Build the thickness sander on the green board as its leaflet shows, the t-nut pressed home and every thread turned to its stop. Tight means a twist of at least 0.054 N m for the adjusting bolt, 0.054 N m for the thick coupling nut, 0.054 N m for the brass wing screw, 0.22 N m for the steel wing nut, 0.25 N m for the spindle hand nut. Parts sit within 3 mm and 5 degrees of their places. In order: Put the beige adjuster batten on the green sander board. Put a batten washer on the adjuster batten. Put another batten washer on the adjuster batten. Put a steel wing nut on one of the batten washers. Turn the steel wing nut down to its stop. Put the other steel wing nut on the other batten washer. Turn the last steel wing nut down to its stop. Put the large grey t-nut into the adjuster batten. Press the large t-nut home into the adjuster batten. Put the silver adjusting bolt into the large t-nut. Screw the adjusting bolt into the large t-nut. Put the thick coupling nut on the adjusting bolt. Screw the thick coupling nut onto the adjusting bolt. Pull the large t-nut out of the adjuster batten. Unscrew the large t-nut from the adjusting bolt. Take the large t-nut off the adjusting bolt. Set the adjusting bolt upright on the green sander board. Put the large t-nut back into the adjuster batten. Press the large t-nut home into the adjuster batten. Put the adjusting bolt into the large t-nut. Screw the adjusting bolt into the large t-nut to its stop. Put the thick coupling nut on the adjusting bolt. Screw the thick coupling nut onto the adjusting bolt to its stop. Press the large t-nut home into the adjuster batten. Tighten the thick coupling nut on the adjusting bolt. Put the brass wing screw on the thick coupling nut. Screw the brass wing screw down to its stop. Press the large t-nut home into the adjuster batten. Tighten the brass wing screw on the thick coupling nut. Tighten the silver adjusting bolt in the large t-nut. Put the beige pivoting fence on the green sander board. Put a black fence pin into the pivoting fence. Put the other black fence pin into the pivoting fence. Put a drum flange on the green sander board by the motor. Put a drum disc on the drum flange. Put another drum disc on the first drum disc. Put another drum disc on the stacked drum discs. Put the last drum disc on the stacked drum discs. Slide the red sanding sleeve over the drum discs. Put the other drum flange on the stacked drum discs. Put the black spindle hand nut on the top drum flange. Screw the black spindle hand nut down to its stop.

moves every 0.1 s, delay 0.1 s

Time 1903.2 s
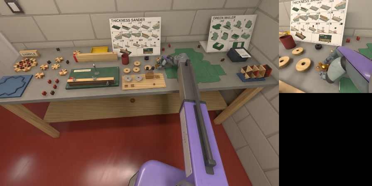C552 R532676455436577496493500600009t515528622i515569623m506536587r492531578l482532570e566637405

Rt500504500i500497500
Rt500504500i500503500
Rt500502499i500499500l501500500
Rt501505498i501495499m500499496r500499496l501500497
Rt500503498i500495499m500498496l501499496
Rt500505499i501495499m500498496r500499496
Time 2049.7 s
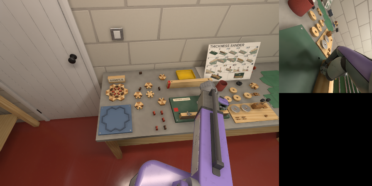C552 R630693361510592462600491504000t517536621i517555621m506534580r492530572l483531563e588643352

R503500497499500505500t499496501i497518502m500502505r500501503l500501502
R502499498500500504500r500501502l500501505
Ri500502500r500500501
Rt500501500
Ri500498500
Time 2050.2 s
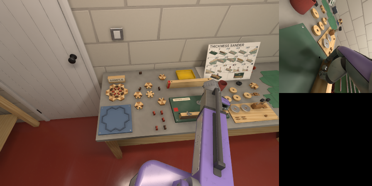C552 R630693361503592461600498504014t515525622i515573623m506537587r491532578l482532569e591641353

Ri500498500
R501500499499501506500i500497500
R503500500498501517500
R503500500499500520500i500498500
R502499500500500513500
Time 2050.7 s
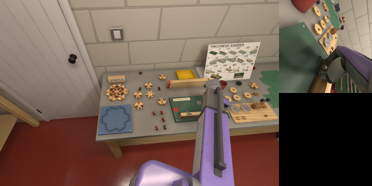C552 R631693361494591460600508503012t515526622i515570623m506537587r491531579l482532570e596640354

hold
hold
hold
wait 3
R501499498500500501500
R501499498500500502500
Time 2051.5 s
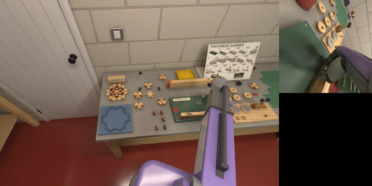C552 R630693361484590460598519503011t515526622i515569623m506537587r491531579l482532570e600637355

R501499498
hold
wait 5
R500500498t500504500i500495500
Rt500506500i500494499
Ri500494499
